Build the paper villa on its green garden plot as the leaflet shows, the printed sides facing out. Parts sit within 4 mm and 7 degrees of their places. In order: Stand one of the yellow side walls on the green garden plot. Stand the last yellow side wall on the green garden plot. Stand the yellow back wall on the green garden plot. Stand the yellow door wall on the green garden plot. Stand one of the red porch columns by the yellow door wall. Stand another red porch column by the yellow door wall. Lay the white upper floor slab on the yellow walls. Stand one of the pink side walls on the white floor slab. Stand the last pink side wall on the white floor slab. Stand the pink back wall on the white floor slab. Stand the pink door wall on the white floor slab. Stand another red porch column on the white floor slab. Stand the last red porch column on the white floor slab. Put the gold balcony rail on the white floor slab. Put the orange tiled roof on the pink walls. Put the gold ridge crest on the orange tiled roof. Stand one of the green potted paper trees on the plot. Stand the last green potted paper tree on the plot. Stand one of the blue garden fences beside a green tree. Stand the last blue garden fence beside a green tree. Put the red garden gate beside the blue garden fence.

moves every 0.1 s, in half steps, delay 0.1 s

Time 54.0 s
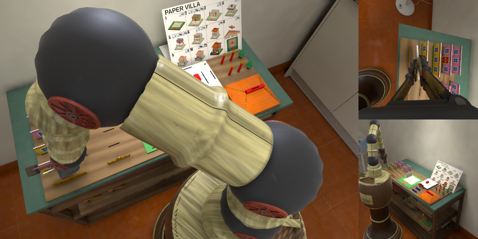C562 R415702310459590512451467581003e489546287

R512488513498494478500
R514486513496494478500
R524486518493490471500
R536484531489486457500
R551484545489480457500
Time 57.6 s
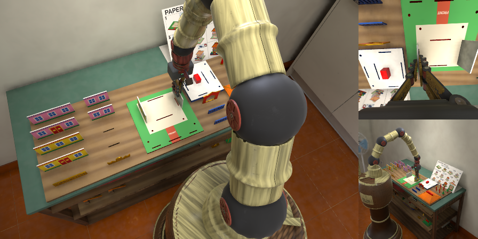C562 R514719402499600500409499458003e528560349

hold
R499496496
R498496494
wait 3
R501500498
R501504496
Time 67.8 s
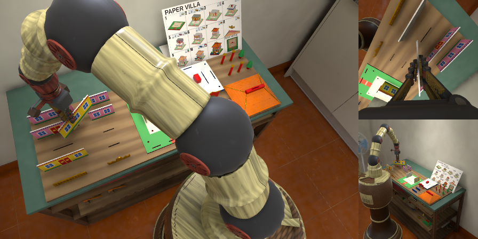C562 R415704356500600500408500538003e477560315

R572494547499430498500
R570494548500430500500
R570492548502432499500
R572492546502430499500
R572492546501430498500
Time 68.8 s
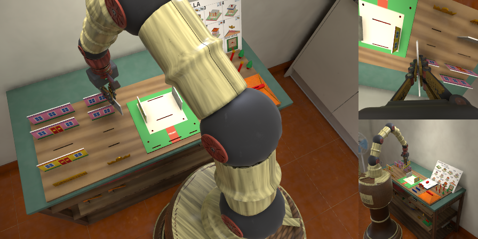C562 R449702380499600500431499427003e496554327

R570494546501430498500
R570492546501430498500
R570492546500432500500
R572492546500432500500
R575492549502430499500
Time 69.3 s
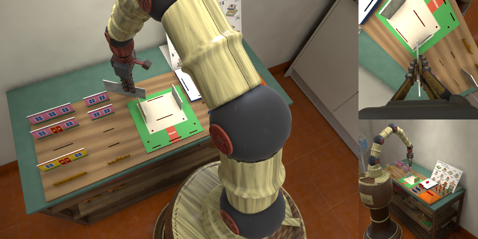C562 R467701392499600499485499401003e505553333

R580492552502432499500
R588496558502438499500
R591502561501448498500
R578518552501464498500
R558536535501480498500
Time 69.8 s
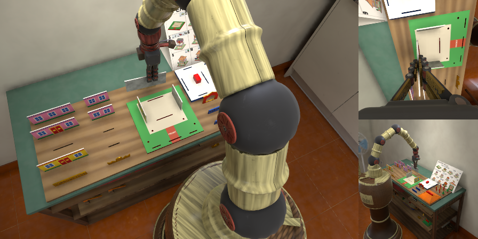C562 R488701407499600499536499407003e516554340

R531558514502490499500
R513572500
R503574491
R501566489
R502548491
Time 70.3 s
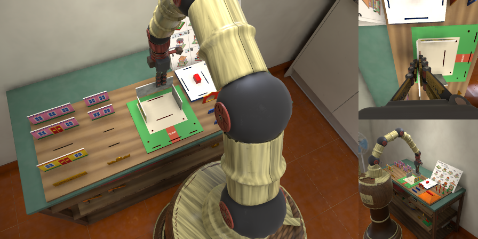C562 R494717410500600499543499409003e518564348

R502530493
hold
R501502496
hold
hold
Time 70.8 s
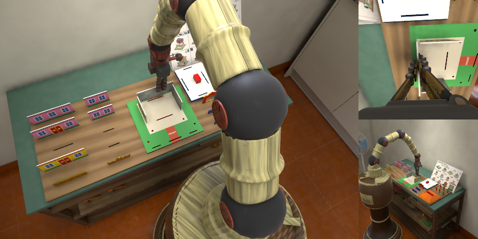C562 R494723409499600500542500409003e517568351

hold
hold
hold
R499496496
R498496494
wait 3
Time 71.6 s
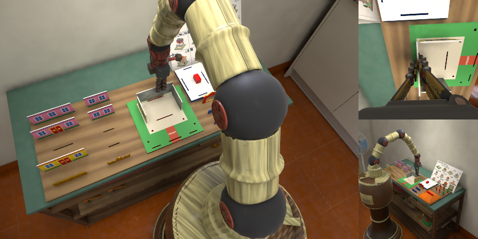C562 R494723409500600500542500409003e517568351

R501494496
R502494491
R502496491
hold
R501500498
R501502498
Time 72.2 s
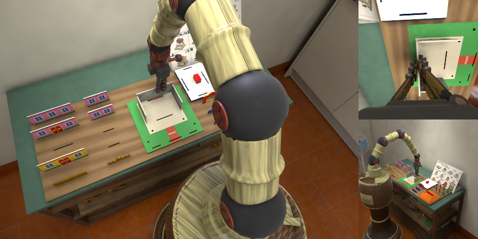C562 R494723408500600500542500409003e517568350

R501504498
R499504498
R499506498
R499508498
R499508498
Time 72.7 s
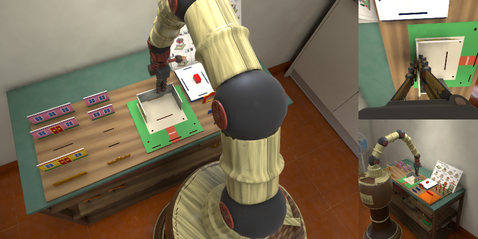C562 R494725408500600499542500409003e517569351

R499504498
R501502496
hold
hold
hold
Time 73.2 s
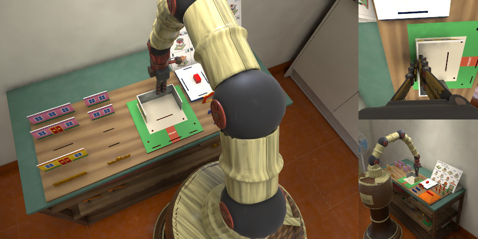C562 R494726408500600500542500409003e516570352

hold
R501498498500500500516
hold
hold
hold
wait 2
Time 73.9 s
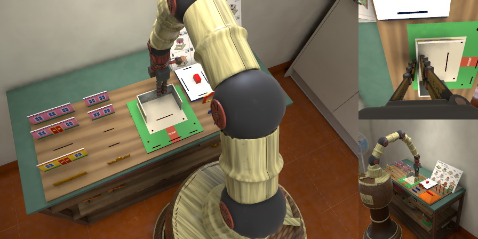C562 R494727408500600500542500409017e516570352

hold
hold
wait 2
R499484498500500500506
R499468498
R499444496
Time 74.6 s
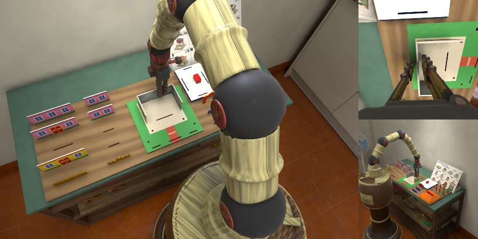C562 R494725408500600500542500409022e516570352

R495432491
R479434479
R461448461
R439468441
R422482427
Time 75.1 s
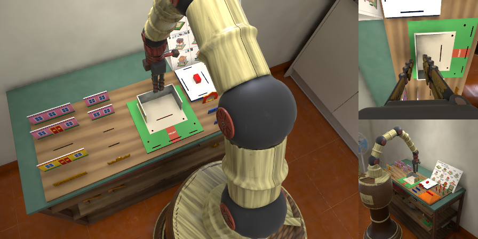C562 R489712403500600500542500409028e516560344

R415494417
R415496417
R415496417
R415496417
R415498417
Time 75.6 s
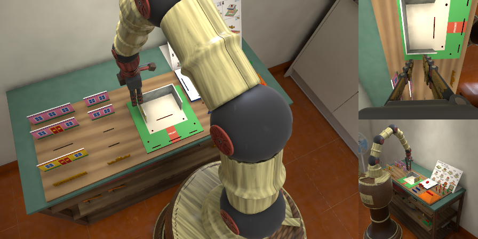C562 R467710383500600500542500409028e505556333

R415498417
R413498417
R413498417
R416498419
R416498419497500503500
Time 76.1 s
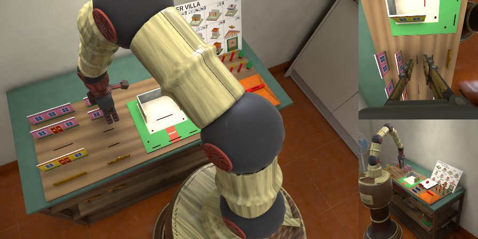C562 R446711362501600501542500409028e492556322

R416498419
R416498419
R416498419
R416498420
R419504422
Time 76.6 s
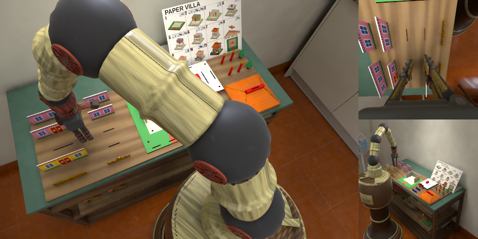C562 R424711342500600500542500409028e481557310

R423512429
R442528444
R462544463
R484556482
R496558495
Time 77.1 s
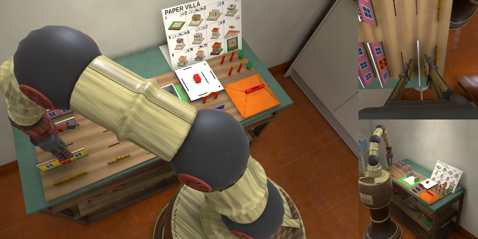C562 R409717328501600500542500409028e470565302

R502546501
R504530501
hold
R502500499
hold
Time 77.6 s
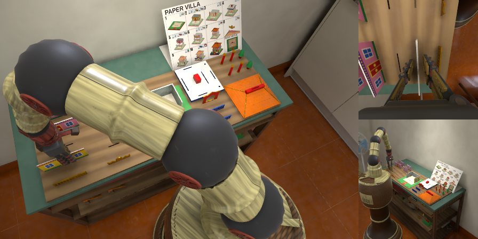C562 R409727327500600499542499409028e466572304

hold
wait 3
R505496503
R506496505
hold
hold
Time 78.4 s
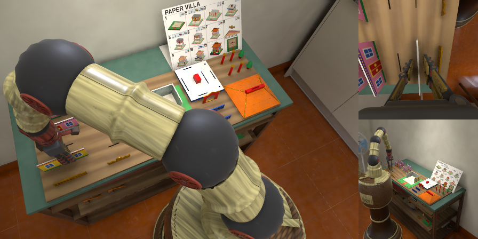C562 R409727328500600499542499409028e466572304

hold
R504498499500500500472
hold
R506498498
R504496499
hold
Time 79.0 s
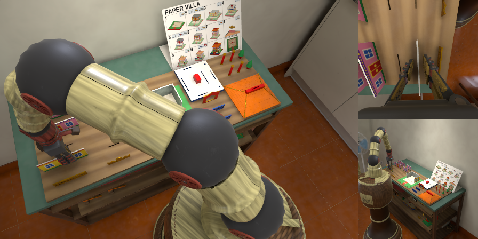C562 R409728328500600499542499409028e466572304

hold
hold
hold
hold
hold
hold
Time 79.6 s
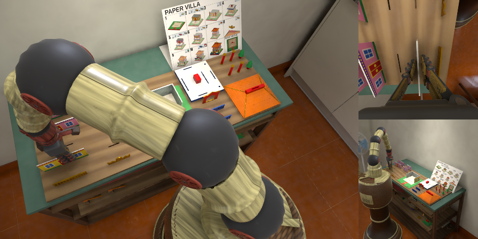C562 R409727327500600499542499409017e466572304

hold
hold
R502486499
R504472501
R510454505
